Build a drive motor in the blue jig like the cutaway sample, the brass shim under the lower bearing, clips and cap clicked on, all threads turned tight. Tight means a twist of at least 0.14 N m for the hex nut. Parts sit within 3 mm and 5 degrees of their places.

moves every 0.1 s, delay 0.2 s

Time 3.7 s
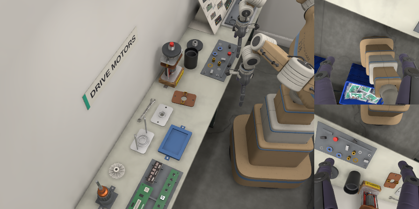C556 R596786535500600500493500400126t500426646i500574647e625700578 L587783458500600500507500600126t500575646i500426647e612698412

R501499500 L501499500
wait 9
B502503498
B506510492
L501499498 B512519484
B519528476
B525537469
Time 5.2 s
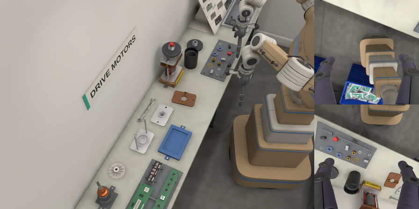C556 R595786535500600500491500400126t500426646i500574647e624700576 L585783458500600500509500600126t500575646i500426647e608698410

B530544463
B534550458
B537553456
B538556453
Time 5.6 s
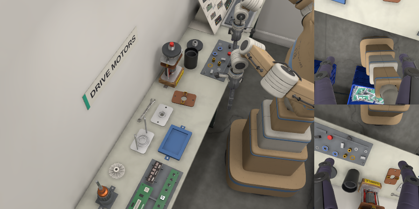C556 R586786526500600500480500402126t500426646i500574647e620701565 L567783451500600500520500598126t500575646i500426647e586698402

B539556452
B539556453
B537553456
B533548460
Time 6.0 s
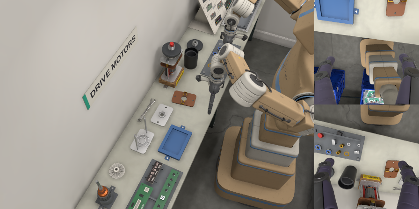C556 R574786518500600500467500406126t500426646i500574647e613700552 L546783446500600500533500594126t500575646i500426647e558698394

B529542464
B523534471
B517526478
B510516487
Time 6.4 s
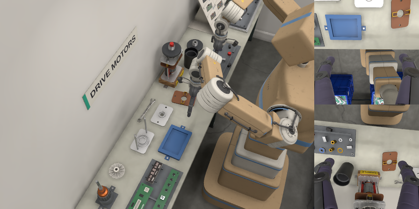C556 R564786512500600500457500410126t500426646i500574647e607700543 L528783444500600500543500590126t500575646i500426647e535698392

B505507494
B507501499
B516499501
B525499501
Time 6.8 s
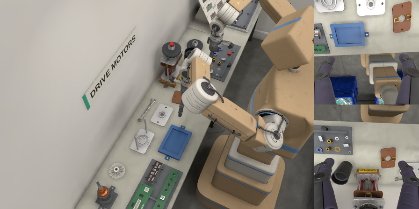C556 R562786512500600500455500411126t500426646i500574647e605700541 L524783444500600500545500589126t500575646i500426647e529698392

B530500500
R499499499 B530500500
B526500500
B518500500
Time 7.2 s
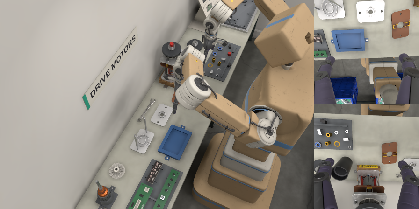C556 R552786517501600500455500411126t500426646i500574647e594701546 L514783449500600500545500589126t500575646i500426647e519698397

hold
hold
hold
hold
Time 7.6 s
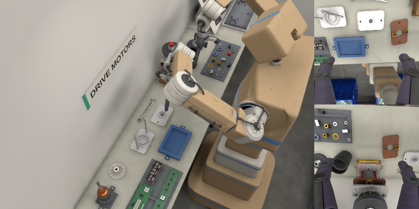C556 R547786519500600500455500411126t500426646i500574647e590700548 L509783452500600500545500589126t500575646i500426647e515698399

hold
hold
hold
hold
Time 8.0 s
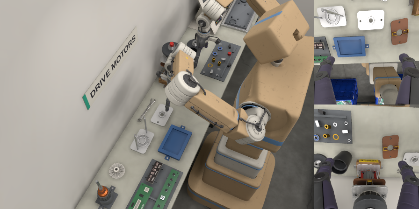C556 R547786519500600500455500411126t500426646i500574647e590700548 L509783451500600500545500589126t500575646i500426647e515698399

R509488503e509489500 L493502494500497500500t500492500i500508500
R516476507e520480503 L482506488500493500500t500488500i500512500
R522466511e529474503 L472510481500486500500t500489500i500512500
R525464512e533474503 L466514477500480500500t500491500i500511500
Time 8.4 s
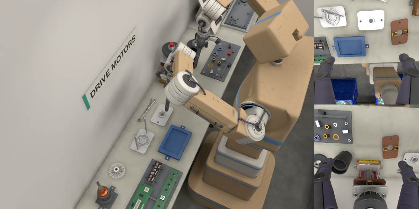C556 R549783520500600500455500411126t500426646i500574647e595696549 L507784450500600500542500591124t500570646i500430647e514699397

R522468510e529480502 L460516473500474501500t500493500i500511500
R516477507e519488501 L457517472500471501500i500511500
R509487504e508495500 L455517471500469501500t500495500i500511500
L456517472500470501500t500494500i500511498
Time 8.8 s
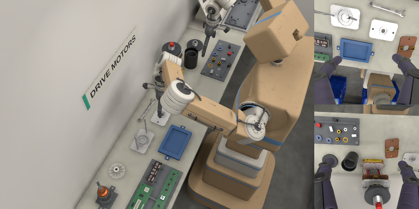C556 R558770525499600500455500411126t500426646i500574647e607688550 L492790441501600500512500599097t500558646i500445647e509705391

L460515474500475501500t500493500i500511494
L467512478500481501500t500492500i500512489
L477508484500488501500t500492499i500512486
L485505489500493501500t500492496i500504493
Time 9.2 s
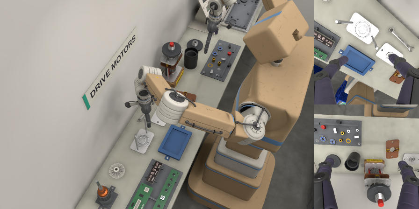C556 R559768525500600500455500411126t500426646i500574647e608687550 L474797430501600500473500596076t500551646i500459644e506712388

L493502495t500492493i500503494
Lt500492490i500501497
L501499500t500493491i500502497
hold
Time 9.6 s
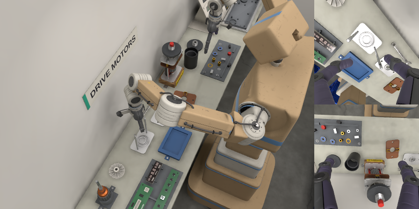C556 R559768525500600500455500411126t500426646i500574647e608687550 L468800426500600500465500594055t500539640i500467632e505714388

Lt500498496
Lt500498497
Lt500497497
R502498499 L503498499t500498501i500505498
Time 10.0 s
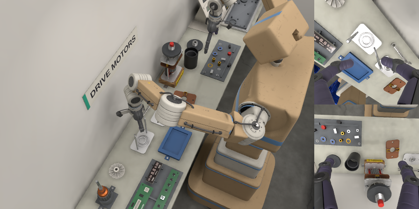C556 R559768525500600500455500411126t500426646i500574647e608687550 L468800426500600500465500594050t500535633i500469631e505714389

L503497499t500499499i500499500
R502498499 Li500499500
Lt500499498i500498501
hold
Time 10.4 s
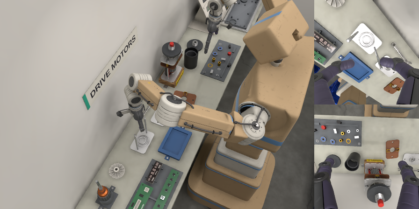C556 R559768525500600500455500411126t500426646i500574647e608687550 L468799426500600500465500594047t500532631i500469630e505714388

hold
L502509500
L503521500
L502533499
L502540499500499501500
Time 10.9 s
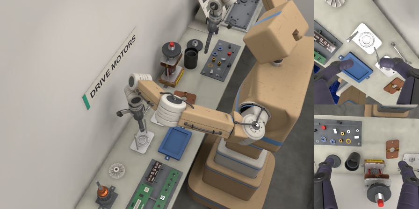C556 R559768525500600500455500411126t500426646i500574647e608687550 L468804426500600500465500594047t500532631i500469631e504717388

L502546499
L502545499
L502543499
L502539499
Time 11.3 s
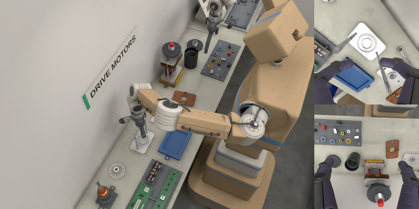C556 R559768525500600500455500411126t500426646i500574647e608687550 L468822426500600500464500593047t500532631i500469631e502728390

L502529500
L502518500
L502509500
hold
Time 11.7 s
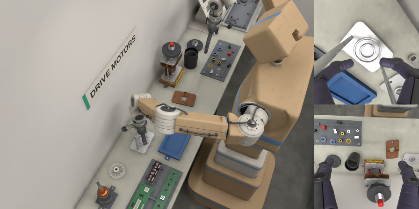C556 R559768525500600500455500411126t500426646i500574647e608687550 L469835426500600500464500593047t500532631i500469631e502737392

hold
hold
L501507499
L500516499500499500500
L501518499
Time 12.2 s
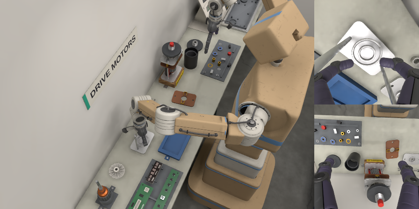C556 R559768525500600500455500411126t500426646i500574647e608687550 L469837426499600500464500593047t500532631i500469631e502738392

L501513500
L501507500
hold
Lt500501500
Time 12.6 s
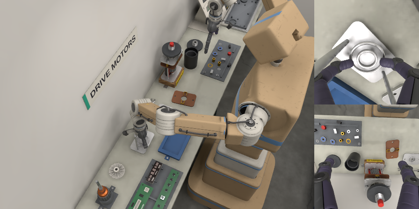C556 R559768525500600500455500411126t500426646i500574647e608687550 L468844426500600500463500593046t500532630i500469631e503743394

hold
Lt500493500i500505500
hold
Li500505500
Lt500497500i500505500
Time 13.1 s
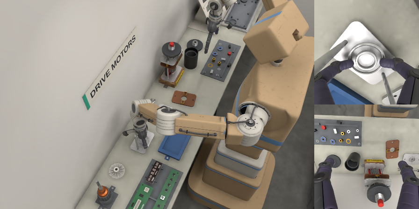C556 R559768525500600500455500411126t500426646i500574647e608687550 L468844426500600500463500593042t500529630i500471630e503743394

Lt500503500i500505500
Lt500500499i500504498
Lt500497498i500506497
Lt500498499i500503498
Lt500496499i500505499
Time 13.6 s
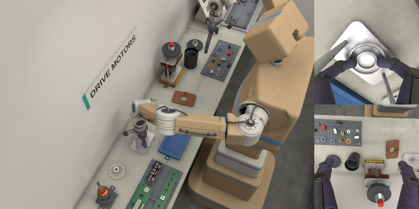C556 R559768525500600500455500411126t500426646i500574647e608687550 L468844426500600500463500593034t500526629i500475630e503743394

Lt500495499i500506498
Li500507498
Lt500494498i500509497
Lt500494498i500510497
Lt500493497i500511496
Li500512496
L501497499
L501495499t500491497i500513495
L501492500t500490496i500514494
L502490500t500489495i500515493
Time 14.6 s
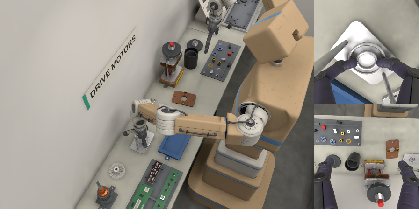C556 R559768525500600500455500411126t500426646i500574647e608687550 L468844426500600500463500593034t500526630i500476631e503743394

L502490500t500489495i500517492
L502489500
Lt500488494i500518491
L501495499
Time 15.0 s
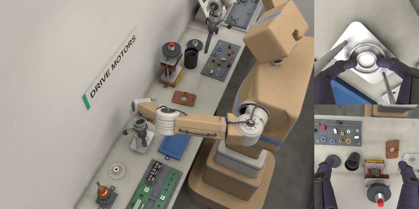C556 R559768525500600500455500411126t500426646i500574647e608687550 L468841426500600500463500593034t500526631i500475631e502741393

Lt500487493i500520490
hold
L503496500t500486493i500521489
L506491500t500485492i500522488
L511484500
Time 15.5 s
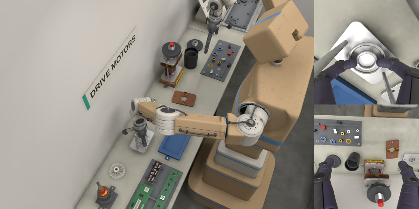C556 R559768525500600500455500411126t500426646i500574647e608687550 L468840426500600500463500593034t500526631i500475631e502740393

L519478500500501500500
L528474501e498486482
L539473500500501499500e499486479
L547476499500501499500e499485480
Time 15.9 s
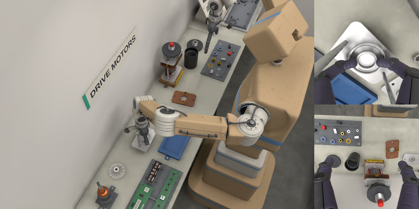C556 R559768525500600500455500411126t500426646i500574647e608687550 L475833426499600500464500593034t500526631i500475631e501734387

L552486498500502499500
L555496497
L551507496500501499500
L543512495
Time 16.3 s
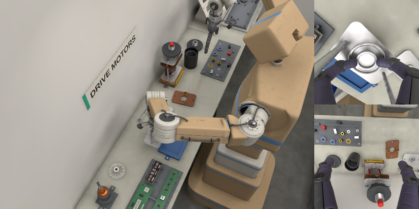C556 R559768525500600500455500411126t500426646i500574647e608687550 L496827425499600500466500594034t500526631i500475631e501731379

L532513496
L524512497
L514510499
L506509499
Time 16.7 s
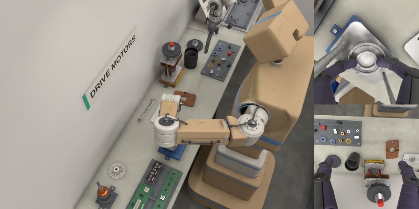C556 R559768525500600500455500411126t500426646i500574647e608687550 L510833424500600500466500594034t500526631i500475631e501735379

L502505499
hold
hold
hold
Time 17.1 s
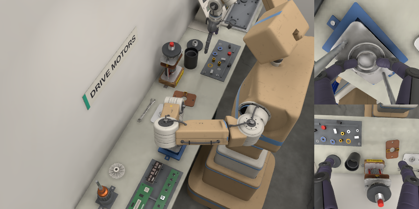C556 R559768525500600500455500411126t500426646i500574647e608687550 L511837423500600500466500594034t500526631i500475631e501738380

hold
hold
L500497500
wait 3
L501503500
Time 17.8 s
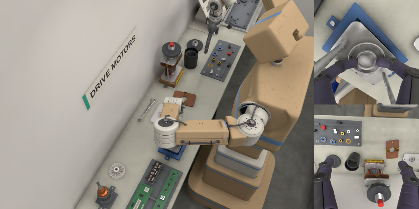C556 R559768525500600500455500411126t500426646i500574647e608687550 L511836424500600500466500594034t500526631i500475631e501738380

L501507500
L502508499
L501506499
L501505500
L501504500
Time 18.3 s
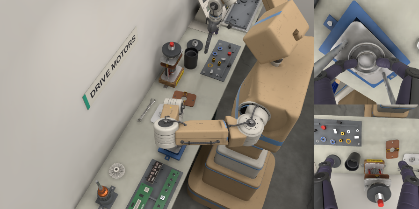C556 R559768525500600500455500411126t500426646i500574647e608687550 L511840423500600500466500594034t500526631i500475631e501740380

L501502500
L501499500
hold
hold
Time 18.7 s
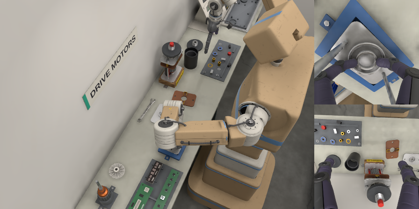C556 R559768525500600500455500411126t500426646i500574647e608687550 L511842424500600500466500594034t500526631i500475631e501741380

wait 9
R503511504500497500500t500512500i500488500 L501499500t500492496i500512495
R505524510500493500500 Lt500501500i500501500
R507538516500487501500t500511500i500489500 Lt500502500i500498500
R508547519500481501500t500507499i500490499 Lt500505500i500495500
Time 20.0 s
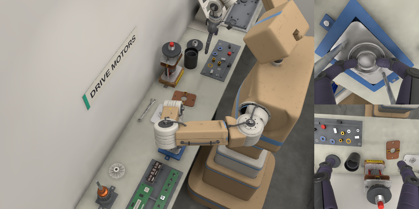C556 R560773527501600500459500409113t500435647i500565647e607689552 L511842424500600500466500594034t500526631i500476631e501742380

R510555522500475500500t500506500i500489500 Lt500507500i500491500
R510557523500471500500t500506500i500489500 Li500494500
R510559524500468501500t500506500i500488500
R510559524500467501500t500507500i500489497e499544521 L501497499t500502500
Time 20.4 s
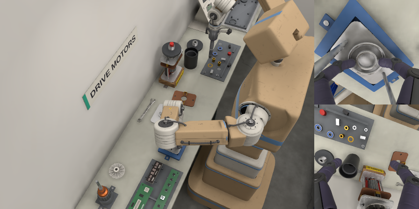C556 R564798537501600500498500400091t500444646i500551647e606702561 L511842424500600500466500594046t500532631i500469631e501742380

R509558524501469501500t500507500i500489493e501552521 L501487499i500499499
R509558523501471501500t500508500i500488486e502553517 L501473500t500500499
R509552522501475501500t500508498i500488486e506545513 L501458500
R508545519501481501500t500508495i500490490e506536508 L501447499t500499500e501462494
